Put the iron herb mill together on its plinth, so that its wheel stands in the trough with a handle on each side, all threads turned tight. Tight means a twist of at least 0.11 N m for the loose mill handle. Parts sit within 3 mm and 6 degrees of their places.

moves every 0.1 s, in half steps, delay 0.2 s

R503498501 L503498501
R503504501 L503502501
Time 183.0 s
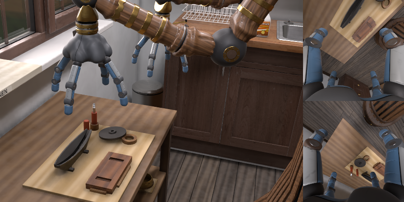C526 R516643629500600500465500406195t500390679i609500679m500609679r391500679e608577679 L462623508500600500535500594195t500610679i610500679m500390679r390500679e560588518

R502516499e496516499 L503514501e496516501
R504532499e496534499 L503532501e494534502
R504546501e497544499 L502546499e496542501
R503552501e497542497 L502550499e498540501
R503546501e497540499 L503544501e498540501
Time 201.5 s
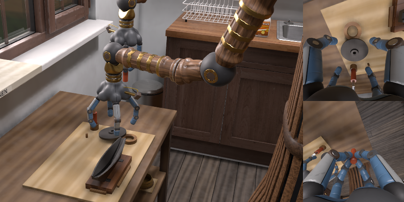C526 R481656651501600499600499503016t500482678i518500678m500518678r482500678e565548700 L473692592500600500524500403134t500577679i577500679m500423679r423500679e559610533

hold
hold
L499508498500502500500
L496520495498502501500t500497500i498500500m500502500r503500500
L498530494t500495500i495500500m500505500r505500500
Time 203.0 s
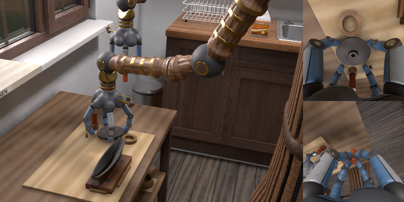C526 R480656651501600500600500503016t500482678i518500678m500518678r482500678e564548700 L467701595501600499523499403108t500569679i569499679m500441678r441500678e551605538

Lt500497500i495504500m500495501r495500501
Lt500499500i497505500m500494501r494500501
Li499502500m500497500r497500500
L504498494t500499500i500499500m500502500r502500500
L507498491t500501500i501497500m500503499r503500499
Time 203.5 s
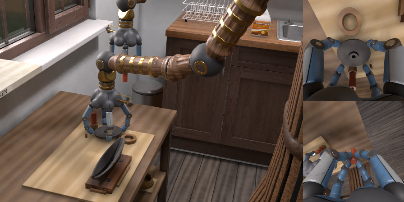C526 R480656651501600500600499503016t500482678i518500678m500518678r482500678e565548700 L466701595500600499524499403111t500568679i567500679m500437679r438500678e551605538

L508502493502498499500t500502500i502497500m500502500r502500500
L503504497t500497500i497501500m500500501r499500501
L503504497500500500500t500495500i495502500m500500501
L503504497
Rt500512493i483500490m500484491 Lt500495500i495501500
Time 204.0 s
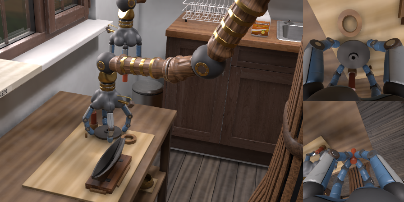C526 R480656651501600500600499503016t500482678i518500678m500518678r482500678e564548700 L467702594500600500524500403109t500566679i565499679m500437679r437500679e552606537

Lt500498500m500505499r505500499
Lt500493499i489500499m500513498r513500498
Lt500488498i482500497m500520496r519500496
Lt500487498i481500496m500520496r520500496
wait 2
L501474497
L501448497
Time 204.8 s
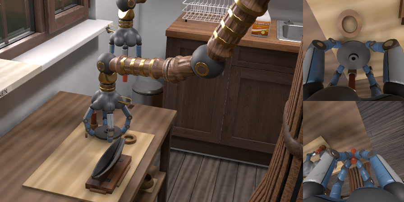C526 R480656651501600500600499503016t500483678i518500678m500518678r482500678e565548700 L467703594500600500524500403104t500563679i562500679m500439679r439500679e551606537

L500420500
L502402499
L499396503e503494514
L493402505500502500500e495488523
L486422509500514500500
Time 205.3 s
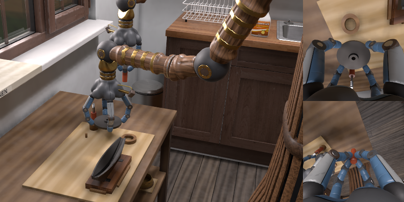C526 R480656651501600500600499503016t500483678i518500678m500518678r482500678e565548700 L467685594499600500524500403104t500563679i562500679m500439679r439500679e555607536

L481444513499530498500
L481468513497542499500
L483480512500548500500
L486488509500552500500
L486490509500552500500
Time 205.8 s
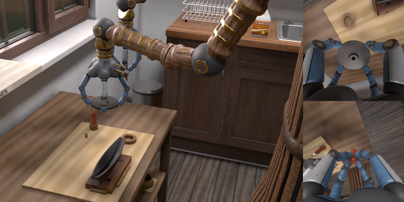C526 R480656651501600499600499503016t500483678i518500678m500518678r482500678e565548700 L463671597500600500504500400104t500563679i562500679m500439679r439500679e551604540

L484492510500552500500
L482496510500552500500
L481498513500552500500
L481498513501550502500
L481500513501550502500
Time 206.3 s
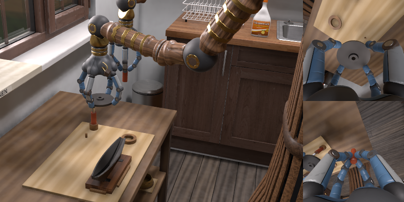C526 R480656651501600500600499503016t500483678i518500678m500518678r482500678e565548700 L458670601500600499451499413104t500563679i562500679m500439679r439500679e543600542

L483502512500548500500
L486500509500538500500t500488497i482499496e476478517
L493500505500526500500
L497496503503512501500
hold
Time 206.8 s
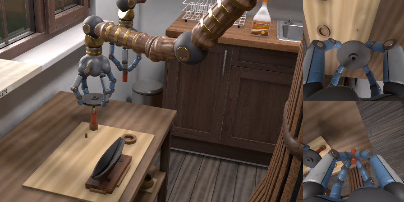C526 R480656651501600500600499503016t500483678i518500678m500518678r482500678e565548700 L453672605500600499419499441104t500563679i562500679m500439679r439500679e538596544

L501494497500500500500
hold
hold
Rt500511494r518499490
L502498495
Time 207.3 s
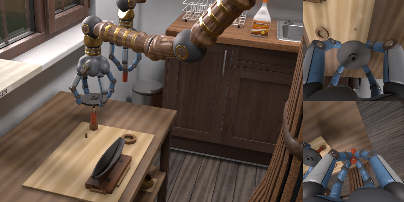C526 R480656651501600500600499503016t500483678i518500678m500518678r482500678e565548700 L452672605500600499417500444104t500563679i562499679m500439679r439500679e537596544

L502504495501500502500
L501506496
L501506496
L501504497
L501506497
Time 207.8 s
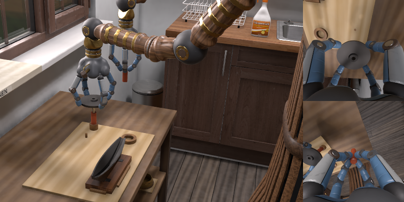C526 R480656651501600500600499503016t500483678i518500678m500518678r482500678e565548700 L452674605499600499417499444104t500563679i562499679m500439679r439500679e538597544

L501506497
L503504497
L503504497
L503506497
L501506497
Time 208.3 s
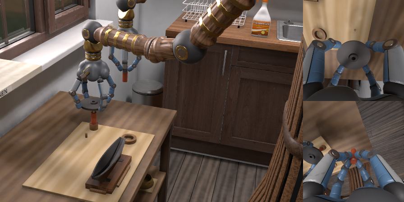C526 R480656651501600500600499503016t500483678i518500678m500518678r482500678e565548700 L452677605500600499417499444104t500563679i562499679m500439679r439500679e537596544

L501504497
L501504497
L501506497
L501506497
L503504497
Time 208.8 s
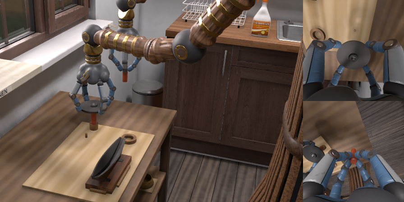C526 R480656651501600500600499503016t500483678i518500678m500518678r482500678e565548700 L452680605500600499417499444104t500563679i562499679m500439679r439500679e537596543

L504504499
L504506499i482498496m499519496r519499496
L501506497
L501504497
L501500497
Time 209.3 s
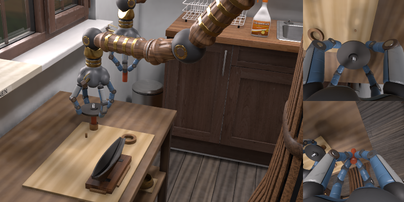C526 R480656651501600500600499503016t500483678i518500678m500518678r482500678e565548700 L452684605500600499417499444104t500563678i562499679m500439679r439500679e536596544

hold
L501492497
hold
L501494497
hold
hold
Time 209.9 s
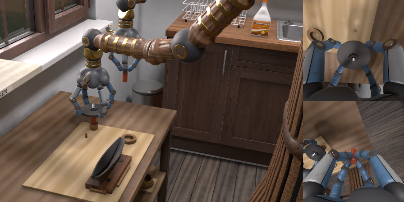C526 R480656651501600499600499503016t500483678i518500678m500518678r482500678e565548700 L452684605500600499417499444104t500562678i562499679m499439679r439500679e536596544

hold
Rt500513493i480500488m500482490r521500488 L501496497t500493499i489499498m500512498r512499498
Rt500515491i478500486m500480488r523500485 Lt500499500i498500500m500502500r502500500
Ri477500486m500479488 L501494497t500501500i501500500m500499500r499500500
Lt500502500i501500500m500499500r499500500
Lt500502500i502500500m500498500r498500500
Lt500502500i502500500m500498500r498500500
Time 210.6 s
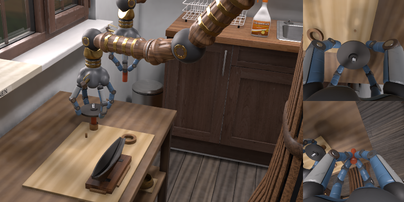C526 R480656651501600500600499503016t500483678i518500678m500518678r483500678e565548700 L452683605499600499417499444107t500564679i564499679m500437679r437499679e536596544

Lt500507500i507500500m500492500r492500500
L503498497501500502500t500512500i512501500m500487500r487500500
L505500496505500513500t500513500i513501500m500486499r486500500
L507500495507500525500
L511502494506500536500
L509502497508500542500t500501500
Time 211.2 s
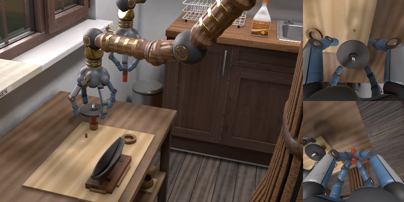C526 R480656651501600499600499503016t500483678i518500678m500518678r483500678e565548700 L452683605493600501417495444135t500578679i576500679m500423679r423499679e542601540

L511504496510500545500
L509506495509500550500
L509510495510500554500
L509512497512500557500t500496500i498500500m500503500r502501500
L509512495511500556500t500491500i492500500m500509500r508501500
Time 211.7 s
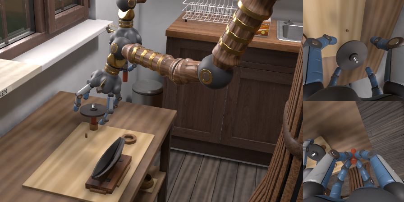C526 R480656651501600500600499503016t500483678i518500678m500518678r483500678e565548700 L452684604458590508424469442140t500580679i579500679m500420679r421499679e558612527

L509512497510502554500t500488500i489500500m500513500r512500500
L508514497509502550500t500489500i488500500m500513500r512500500
L508514499509502544500t500489500i488500500m500512500r512500500
L506514498508500540500t500489500i488500500m500512500r512500500
L506514498507500538500t500488500i488500500m500512500r512500500
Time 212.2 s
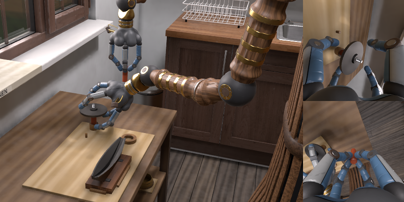C526 R480656651501600500600499503016t500483678i518500678m500518678r483500678e564548700 L453686604420559515446443438117t500568679i569500679m500432679r431500679e571617514

L506512498507500538500t500495500i495500500m500505500r505500500e479494514
L503512497508502535500t500495500i494500500m500505500r506500500e469492521
L500510494507500533500t500495500i494500500m500505500r506500500
L502504499505502521500
Lt500495500i494500500m500504500r506500500
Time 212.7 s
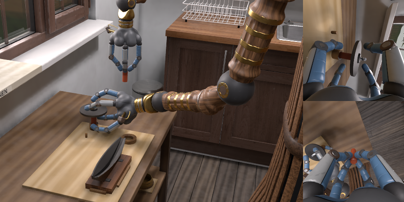C526 R480656651501600500600499503016t500483678i518500678m500518678r483500678e564548700 L453689604405524519470431434089t500554679i555500679m500445679r445500679e567616518

L501498497501500502500t500495500i494500500m500504500r506500500
Lt500495500i494500500m500504500r506500500
Lt500495500i494500500m500504500r506500500
Lt500495500i494500500m500504500r506500500
L501498497t500495500i494500500m500504500r506500500
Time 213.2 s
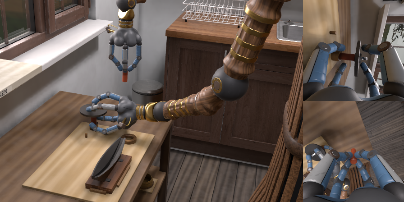C526 R480656651501600500600499503016t500483678i518500678m500518678r483500678e564548700 L453689604403517520474431433075t500547679i547500679m500451679r453500679e566615519

Lt500495500i494500500m500504500r506500500
R494496483 Lt500495500i494500499m500504500r506500499
R481494464 Lt500499500i494500499m500504500r502500499
R466490438 Lt500501500i494500500m500504501
R451488415 Lm500504500
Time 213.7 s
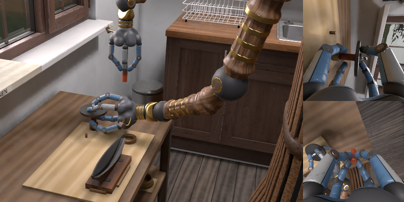C526 R480656650500600499600500503016t500483678i518500678m500518678r483500678e564549699 L453689604403517520474431433063t500540679i538500679m500457679r461500679e566615519

R445486403 Li496500500m500505500
R443486399e423500432 Li495500500m500506500r500499500
R443484399e424496427 Li495500500
R444484401e426498422 Li495500500m500505500
R448500406 Li495500500m500506500
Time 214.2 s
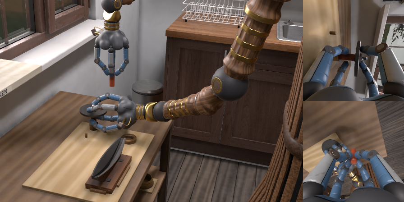C526 R466654628501600499600499503016t500483678i518500678m500518678r483500678e546550685 L453689604403517519474431433057t500541679i531500679m500464679r460501679e566615519

R453520415501500502500 Li499500500m500506500
R469534443 Lm500506500
R487540475 Lm500506500
R499530496 Lm500506500
Lt500497499i496500498m501503498r503500499
